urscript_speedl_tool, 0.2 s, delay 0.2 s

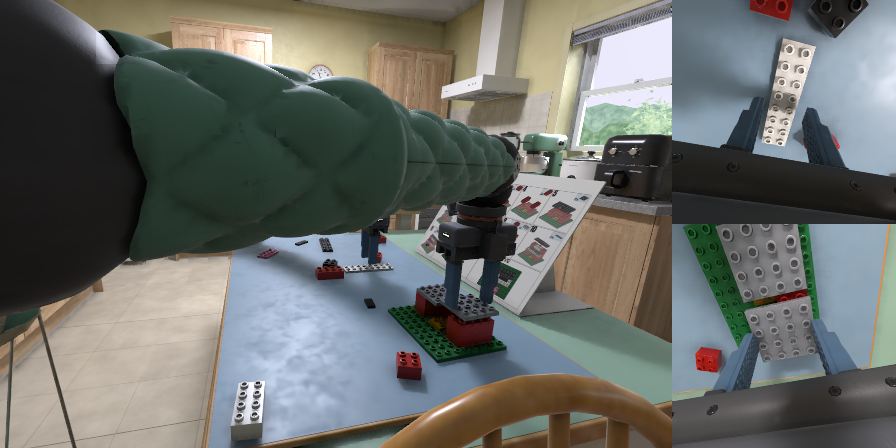R 221 225 483, 1 100 0, 95 -1 31, 57. L 92 263 792, 0 100 0, -25 0 97, 42. Camera 309, 1 22 97, 100 -3 0

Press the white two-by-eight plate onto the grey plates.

speedl(in_tool([0.022, 0.001, 0.028, 0.04, 0.03, 0.00]), a=5) # right
rq_move(147) # right
speedl(in_tool([-0.003, -0.002, 0.047, 0.00, 0.00, 0.00]), a=5) # left
rq_move(158) # left
